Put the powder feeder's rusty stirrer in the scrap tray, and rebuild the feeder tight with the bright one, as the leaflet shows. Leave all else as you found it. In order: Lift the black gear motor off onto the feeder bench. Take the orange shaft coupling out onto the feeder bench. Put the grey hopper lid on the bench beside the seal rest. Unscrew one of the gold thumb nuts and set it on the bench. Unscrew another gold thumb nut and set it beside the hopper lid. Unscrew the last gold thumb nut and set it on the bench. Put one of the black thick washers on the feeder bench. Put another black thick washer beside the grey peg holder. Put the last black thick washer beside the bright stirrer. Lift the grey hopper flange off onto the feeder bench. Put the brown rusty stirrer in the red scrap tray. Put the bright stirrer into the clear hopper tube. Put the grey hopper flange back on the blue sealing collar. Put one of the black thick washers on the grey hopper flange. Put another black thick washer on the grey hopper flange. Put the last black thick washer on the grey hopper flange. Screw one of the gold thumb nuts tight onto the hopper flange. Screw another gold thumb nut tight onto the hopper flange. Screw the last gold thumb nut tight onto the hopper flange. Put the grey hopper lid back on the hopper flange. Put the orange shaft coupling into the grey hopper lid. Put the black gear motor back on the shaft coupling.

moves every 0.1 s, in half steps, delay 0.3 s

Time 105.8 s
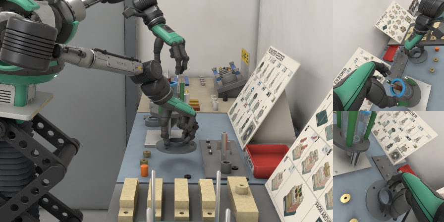C515 R504605550500600500586501551042t515516624i524573625m506573625r490543556l478542551e429530477 L497564603500600500419500559062t515492624i523415626m506415625r490460566l478461559e447505697

R500528500
hold
hold
hold
R500500500
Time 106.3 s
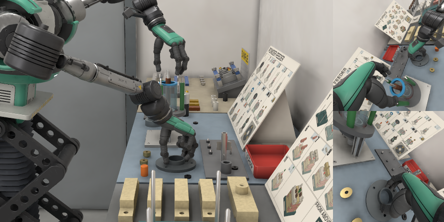C515 R504615550500600500586500550042t515516624i524572625m506573625r490543556l478542551e431534478 L497564603500600500419500559062t515492624i523415626m506415625r490460566l478461559e447505697

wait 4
R500498500
hold
hold
hold
R500500500t501520496i499490498m500491497 L500512500
Rt500505500i500498500m500498500 L502526499
Rt500499500i500501500m500501500 L500534497
Rt500499500i500501500m500501500 L500534497
